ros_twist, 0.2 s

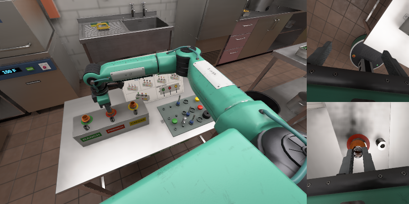R 584 -10 152, 0 0 -100, -100 8 0, 20. L 449 393 276, 0 0 -100, 26 -97 0, 110. Base. Head -27 48. Camera 125 -34 650, 59 -30 -75, -46 -89 0

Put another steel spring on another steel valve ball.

right_twist: {linear: {x: 0.000, y: -0.004, z: -0.002}, angular: {x: 0.00, y: 0.00, z: 0.00}}
right_gripper: {position: 0.030}
left_twist: {linear: {x: 0.000, y: 0.000, z: 0.000}, angular: {x: 0.00, y: 0.00, z: 0.00}}
left_gripper: {position: 0.110}
cmd_vel: {linear: {x: 0.000, y: 0.000}, angular: {z: 0.00}}
head: {pan: 0.00, tilt: 0.00}
